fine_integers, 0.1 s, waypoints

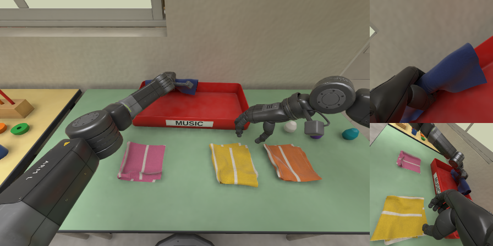R 439 -208 122, -3 4 -100, 50 86 2, 41, tips 15 19 125, 21 75 126, 4 75 125, -13 76 122, -28 78 110. L 815 63 52, 42 -2 -91, -91 3 -42, 1, tips 17 -42 121, 21 -58 124, 4 -57 123, -13 -59 122, -28 -70 109. Base. Head 0 40. Camera 142 -1 511, 68 0 -74, 0 -100 0
43888,-20798,12239,-8078,-29922,-513,4145,1456,1883,12456,2108,7528,12554,370,7527,12550,-1281,7580,12181,-2772,7763,10959,81470,6258,5222,-19505,20178,-4464,102,1666,-4188,12122,2115,-5839,12350,432,-5739,12265,-1284,-5916,12228,-2790,-7046,10894,0,0,0,8,6978

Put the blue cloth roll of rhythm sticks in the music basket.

43862,-20695,12209,-7908,-29961,-462,4159,1469,1859,12457,2105,7533,12552,373,7533,12546,-1277,7585,12177,-2766,7781,10958,81470,6258,4022,-19512,20196,-4443,92,1737,-5141,11744,2040,-5360,12238,424,-5953,12290,-1277,-5832,12202,-2783,-6978,10890,8,-6,0,132,6978
